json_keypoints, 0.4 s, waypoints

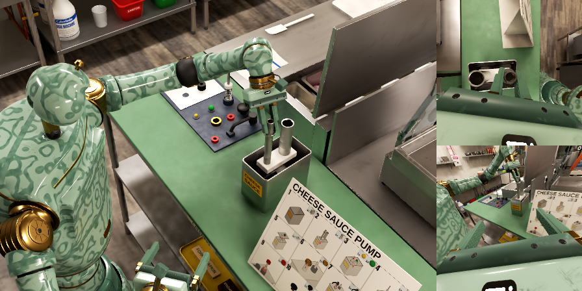R 437 -250 350, 17 97 -19, 98 -16 11, 110. L 595 222 308, 25 -41 -88, -86 -52 0, 21. Base. Camera 641 -960 1450, -11 69 -72, 99 15 -1
{"right": {"points": [416.2, -365.9, 373.2, 373.2, -239.8, 343.5, 500.9, -260.1, 357.2]}, "left": {"points": [565.3, 271.1, 413.0, 577.3, 211.6, 307.5, 612.7, 232.9, 307.5]}, "base": [0.0, 0.0, 0.000]}

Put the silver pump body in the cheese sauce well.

{"right": {"points": [415.6, -364.9, 373.8, 372.6, -238.8, 343.9, 500.3, -259.1, 357.8]}, "left": {"points": [563.6, 272.1, 336.9, 584.8, 218.0, 231.5, 601.9, 228.4, 231.5]}, "base": [-0.1, 0.0, 0.000]}
